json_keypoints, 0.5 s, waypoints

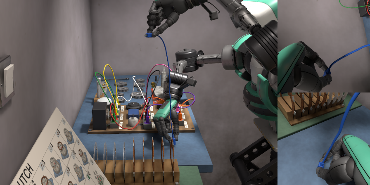R 413 88 27, -28 29 -92, 82 57 -7, 0, tips 15 36 124, 16 58 125, 6 44 70, -10 40 62, -21 40 55. L 483 147 405, 58 50 -64, -65 76 0, 1, tips 16 -36 124, 16 -59 125, 6 -45 66, -10 -42 58, -21 -40 53. Base. Camera 514 1379 591, 1 -96 -29, -100 -1 -2
{"right": {"points": [446.6, 53.3, 137.4, 405.1, 82.4, 28.2, 421.6, 93.7, 26.8], "thumb": [15.1, 35.9, 124.0], "index": [16.0, 57.8, 125.3], "middle": [5.9, 44.0, 69.6], "ring": [-10.0, 40.3, 61.7], "little": [-20.9, 39.7, 55.4]}, "left": {"points": [413.4, 87.1, 481.9, 476.0, 155.1, 404.6, 489.9, 138.9, 404.6], "thumb": [15.5, -35.5, 124.1], "index": [16.1, -58.9, 125.2], "middle": [6.4, -44.7, 65.6], "ring": [-10.0, -41.7, 58.2], "little": [-21.2, -40.4, 52.6]}, "base": [0.0, 0.0, 0.000]}

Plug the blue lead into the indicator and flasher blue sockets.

{"right": {"points": [446.6, 53.4, 137.5, 405.0, 82.4, 28.2, 421.6, 93.8, 26.8], "thumb": [16.0, 47.4, 120.4], "index": [17.7, 46.5, 121.6], "middle": [6.0, 44.2, 64.4], "ring": [-9.9, 41.5, 56.4], "little": [-21.4, 40.6, 51.6]}, "left": {"points": [413.3, 87.3, 482.1, 476.3, 154.8, 404.8, 489.4, 139.6, 404.8], "thumb": [16.2, -40.4, 122.5], "index": [16.3, -54.5, 123.6], "middle": [6.3, -44.4, 65.4], "ring": [-10.1, -41.7, 58.2], "little": [-20.8, -40.4, 52.6]}}
